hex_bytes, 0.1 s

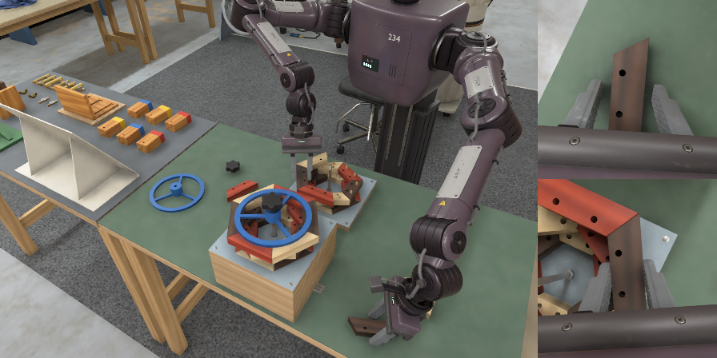R 56 745 868, -1 91 -41, -100 0 3, 32. L 186 803 426, -40 91 6, 16 0 99, 52. Base. Camera 822, -4 65 76, 100 5 0

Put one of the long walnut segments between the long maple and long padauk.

8008008007FE8078029F48008008008098017E5E48800800800
